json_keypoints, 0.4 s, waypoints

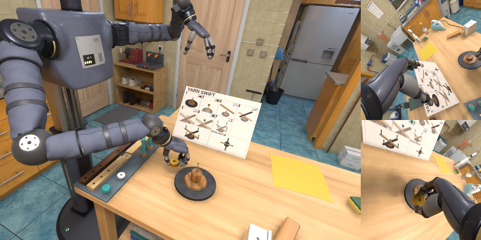R 536 -54 120, -1 0 -100, 64 77 0, 32, tips 15 23 124, 21 71 126, 4 69 125, -12 63 122, -28 65 109. L 477 262 479, 0 0 -100, -100 0 0, 96, tips 15 12 123, 21 -106 124, 4 -106 125, -13 -107 122, -28 -104 102. Base. Camera 752 -606 648, -31 81 -50, 91 40 8
{"right": {"points": [536.5, -54.1, 240.1, 519.2, -74.1, 120.2, 552.5, -33.8, 120.0], "thumb": [14.8, 22.8, 124.3], "index": [20.9, 71.0, 125.8], "middle": [3.5, 69.2, 125.3], "ring": [-12.3, 63.3, 121.7], "little": [-27.6, 65.4, 109.1]}, "left": {"points": [477.4, 262.3, 598.8, 419.4, 262.3, 478.8, 535.4, 262.4, 478.8], "thumb": [15.1, 12.0, 123.1], "index": [21.1, -105.6, 124.2], "middle": [4.0, -106.2, 125.3], "ring": [-12.5, -106.9, 121.5], "little": [-28.1, -104.4, 102.2]}, "base": [0.0, 0.0, 0.000]}

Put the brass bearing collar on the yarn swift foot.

{"right": {"points": [638.0, -29.2, 272.1, 625.9, -43.6, 152.1, 649.9, -14.5, 152.1], "thumb": [16.0, 40.1, 120.4], "index": [20.2, 59.1, 122.9], "middle": [4.7, 64.1, 124.1], "ring": [-12.3, 63.6, 121.7], "little": [-27.4, 66.0, 109.1]}, "left": {"points": [477.2, 262.4, 598.8, 419.1, 262.3, 478.9, 535.1, 262.4, 478.8]}}
